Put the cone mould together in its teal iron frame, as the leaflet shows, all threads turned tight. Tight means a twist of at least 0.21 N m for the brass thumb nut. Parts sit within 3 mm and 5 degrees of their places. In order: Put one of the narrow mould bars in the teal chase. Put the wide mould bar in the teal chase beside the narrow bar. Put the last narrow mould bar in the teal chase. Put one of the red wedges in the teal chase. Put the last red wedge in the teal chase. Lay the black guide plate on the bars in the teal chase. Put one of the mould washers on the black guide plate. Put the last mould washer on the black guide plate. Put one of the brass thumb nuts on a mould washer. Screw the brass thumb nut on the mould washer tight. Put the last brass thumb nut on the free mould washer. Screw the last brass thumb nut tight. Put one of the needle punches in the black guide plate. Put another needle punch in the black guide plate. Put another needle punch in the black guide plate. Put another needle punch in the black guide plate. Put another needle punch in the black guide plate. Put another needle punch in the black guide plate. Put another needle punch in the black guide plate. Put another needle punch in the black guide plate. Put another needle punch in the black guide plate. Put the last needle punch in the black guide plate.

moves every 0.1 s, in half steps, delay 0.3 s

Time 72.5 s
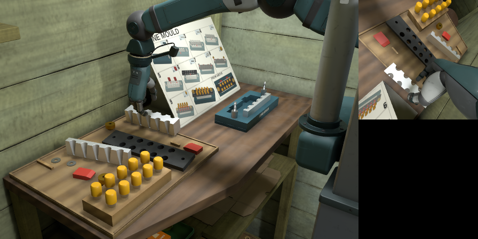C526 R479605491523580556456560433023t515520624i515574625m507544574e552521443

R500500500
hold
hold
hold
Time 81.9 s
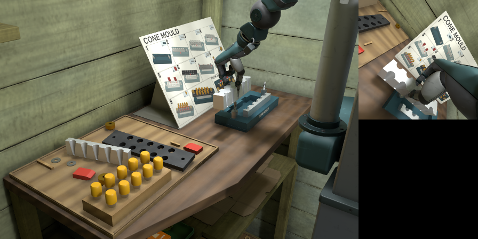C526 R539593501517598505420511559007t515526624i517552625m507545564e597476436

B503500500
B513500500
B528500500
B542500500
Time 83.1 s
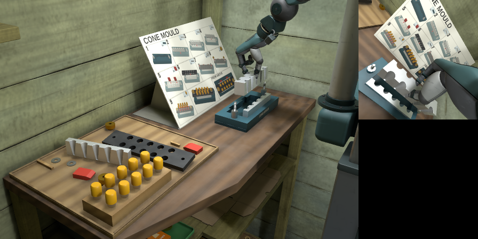C526 R559593529517598505420510559007t515526624i517552625m507545564e617476465

hold
hold
hold
hold
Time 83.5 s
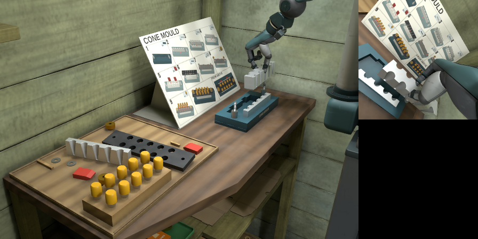C526 R567593541517598505420510559007t515526624i517552625m507545564e625476476

hold
hold
R490494483500500502500
R477494468497502505500
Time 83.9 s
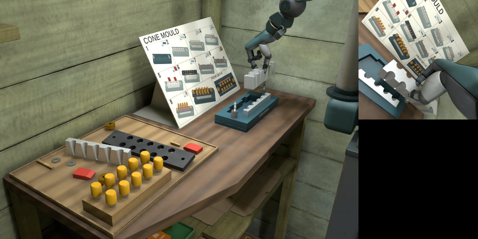C526 R567593541517598506420510559007t515526624i517552625m507545564e625476476

R466494451496502507500
R460492445496502509500
R465492450496502507500
R476494463497502505500
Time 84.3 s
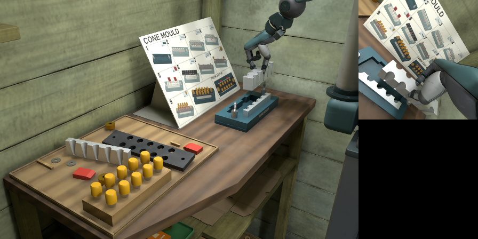C526 R565592538515599505420509559007t515526624i517552625m507545564e625475475

R486496480497500503500
hold
hold
hold
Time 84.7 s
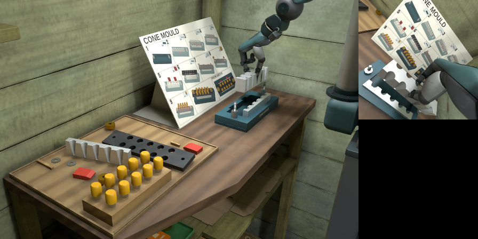C526 R558592528509600502420507560007t515526624i517552625m507545564e624474471

R499516498
R495538497500502502500
R494552499
R496552499500502502500
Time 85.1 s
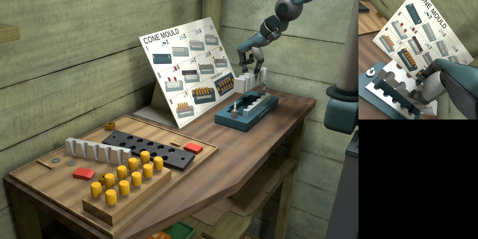C526 R557592527509600501420506560007t515526624i517552625m507545564e624474471

R503542495
R510530492
R510520492
R507518496
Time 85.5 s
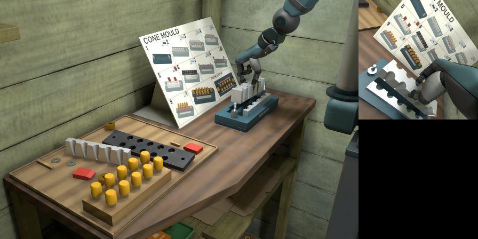C526 R556602527508600501421506560007t515526624i517552625m507545564e618478476

R506514501
R507510506500500498500
R505510503
R502514500
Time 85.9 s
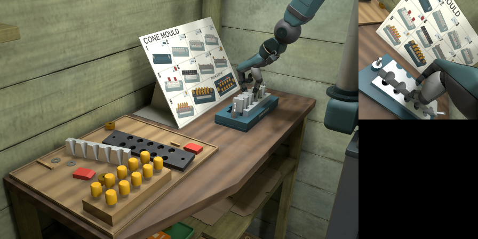C526 R557608526507600501421505561007t515526624i517552625m507545564e615481478

R500518498
R499518496
R499510496500500500500
hold
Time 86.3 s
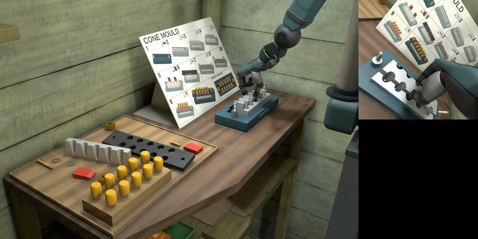C526 R558612527508600501421506561007t515526624i517552625m507545564e614482480

hold
hold
R500500500t502517495i503484492
Rt500501500i500499500
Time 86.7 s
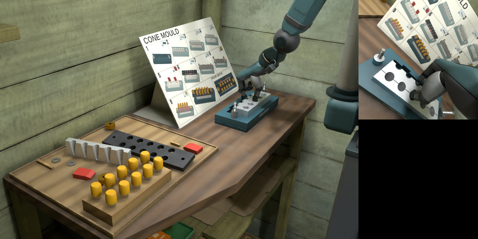C526 R558615526508600501421506561007t515526624i517552625m507545564e612484482

Rt500498500i500502500
Rt500497500i500504500
Rt500492500i499516500m500500502
Rt501489500i499522500m500499505
Ri499516500m500499504
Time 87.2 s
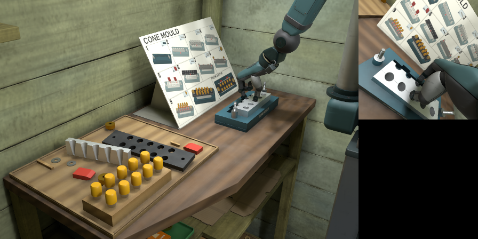C526 R558615526508600501421506561010t515524624i517553625m507545564e612484482

Rt500490500i499506500m500499507
Rt500490500m500500506
Rt500489500
hold
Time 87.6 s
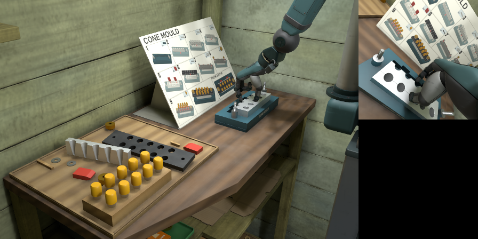C526 R558614527508600501421506561024t515520624i516573625m507544568e612484482

Rt500488501m500500501
R505502495
Rt500488501
hold
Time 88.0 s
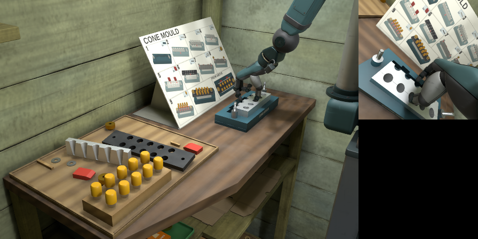C526 R557614527508600501421506561024t515519623i515573625m507544573e612484482

R505494495t500500501i500498500
R505478495t501513498i502487497m500500498
R505458497t502526494i503475493m500500497
R502440499t502532490i504471490m500500497
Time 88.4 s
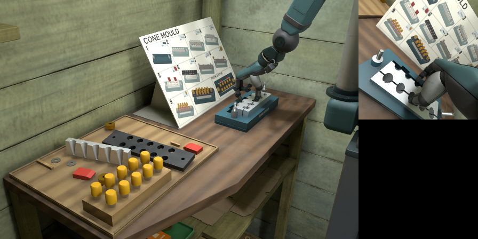C526 R557614527508600501421506561026t515517624i515573625m507543574e612484482

R500438500t499493502i498511503m499500502
R500444500m499500502
R500462500i498519505m500500502
Rm500500501
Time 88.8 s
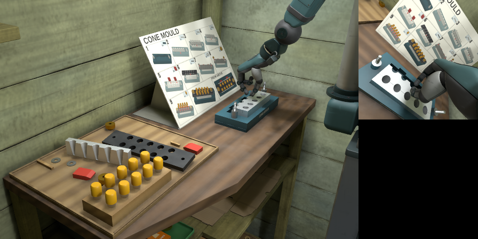C526 R558606526508600501421506561000t517539620i518550619m507543571e616480478

R500496500
Rm500500501
hold
B498500500
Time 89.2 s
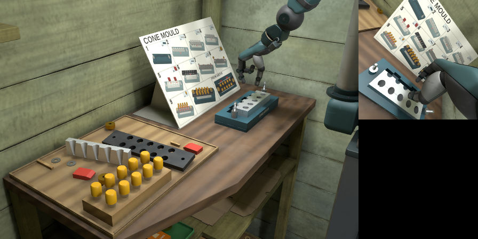C526 R558598526508600501421506561019t515523624i515571625m506543573e621476474

B491500500
B480500500
B468500500
B458500500
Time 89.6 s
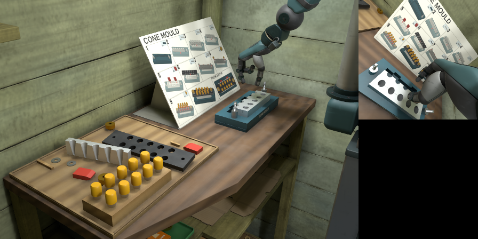C526 R558598526508600501421506561020t515522625i515571626m506543574e621476473

B450500500
B443500500
B437500500
B433500500
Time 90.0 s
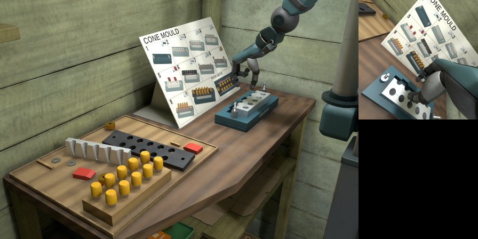C526 R551598516508600501421506561020t515522625i515571626m506543574e614476463

B430500500
B430500500
B432500500
B436500500
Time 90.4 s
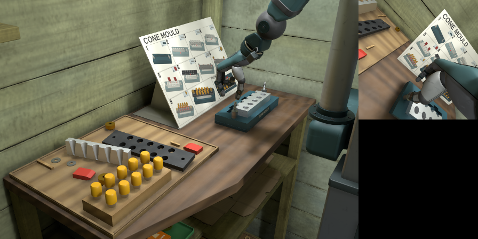C526 R536598495508600501421506561020t515522625i515571626m506543574e599476442

B440500500
B447500500
B455500500
B464500500
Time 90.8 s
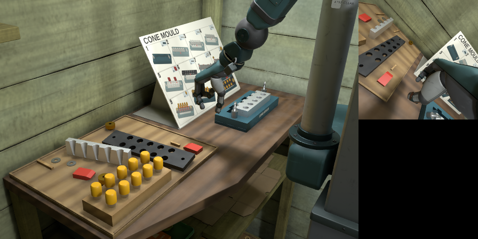C526 R520598472508600501421506561020t515522625i515571626m506543574e583476419

B475500500
B486500500
hold
hold
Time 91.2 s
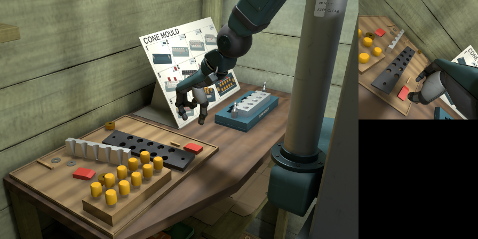C526 R508598456508600501421506561020t515522625i515571626m506543574e571476403

hold
hold
R479500501490510500500t500506500i500495500
R458500502477522501500
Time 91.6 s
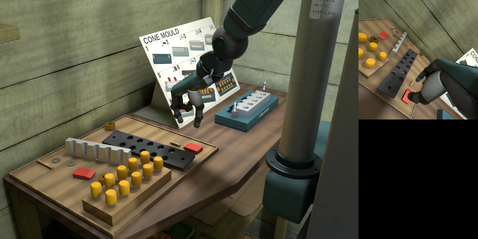C526 R506598453508600501421506561020t515522625i515571626m506543574e569476400

R435502505467534498500t500504499i500496499
R419504505462542497500t501514496i501486496m500500498
R408504505460548495500t500505499i500494499m500500499
R407504502463552491500t501511497i502489497m500500498
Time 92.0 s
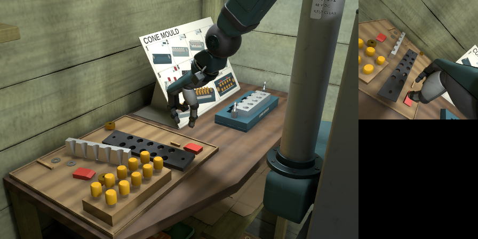C526 R502598453508599493425511566015t515526625i515568626m506543574e567478401

R407504501466554488500t501514495i502486495m500500497
R409504501468556486500t500493502i499507502m500500502
R407504502471558483500m500500502
R409504501476556480500
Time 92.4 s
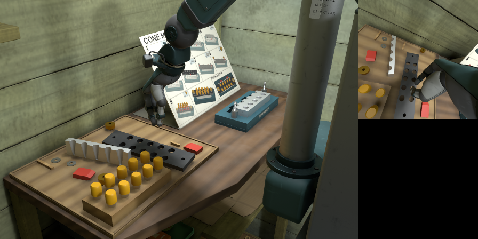C526 R484599453505593463452535581001t516535622i516558623m506543573e555487407

R414502500480554479500m500500501
R420502499484550480500
R436500499490540483500
R455500500493528486500
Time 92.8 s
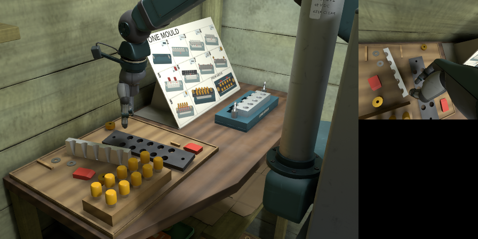C526 R464600452497583444492556583009t516530624i515564625m506543574e540505413

R476498498498516493500
hold
hold
R501498502
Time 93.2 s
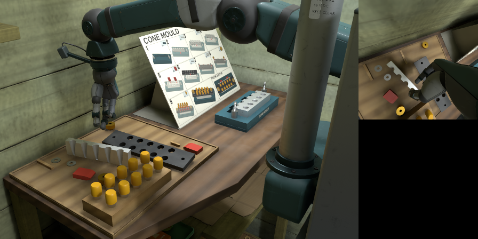C526 R451600451490578439524562575011t516528624i515565625m506543574e528531415

R500502502i500501500
R500520500501500502500
R500538498503500505500
R500548498
